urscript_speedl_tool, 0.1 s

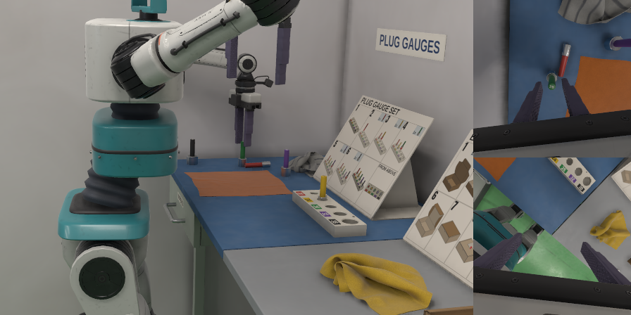R 46 152 1433, 0 100 0, 75 0 -66, 128. L 37 444 2119, 0 100 0, 53 0 -85, 42. Base. Camera 1350, 1 23 97, 100 -3 0

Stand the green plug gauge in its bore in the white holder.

speedl(in_tool([0.000, 0.000, 0.000, 0.00, 0.00, 0.00]), a=5) # right
rq_move(0) # right
speedl(in_tool([0.008, 0.006, 0.094, 0.00, 0.00, 0.00]), a=5) # left
rq_move(171) # left
set_base([0.000, 0.000, 0.00])
